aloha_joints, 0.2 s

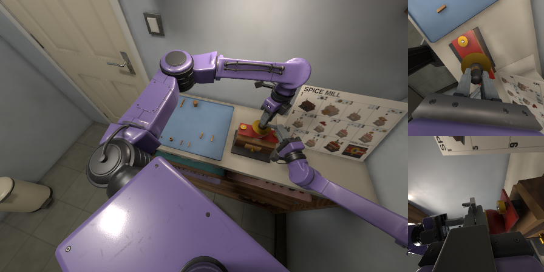R joints 90 37 57 106 132 -46 -111, 572 13 179, 67 74 0, 0 0 -100, 7. L joints 100 25 83 82 -46 -108 -14, 547 75 213, 0 0 -100, 96 -27 0, 25. Torso joints 809. Base. Head 40 58. Camera 102 44 661, 41 34 -85, 64 -77 0
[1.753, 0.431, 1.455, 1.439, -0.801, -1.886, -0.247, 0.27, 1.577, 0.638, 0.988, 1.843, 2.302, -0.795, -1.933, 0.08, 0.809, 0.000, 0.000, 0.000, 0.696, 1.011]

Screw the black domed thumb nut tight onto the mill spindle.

[1.638, 0.433, 1.584, 1.437, -0.862, -1.988, -0.823, 0.00, 1.570, 0.634, 0.987, 1.833, 2.290, -0.794, -1.924, 0.00, 0.812, 0.000, 0.000, 0.000, 0.696, 1.011]
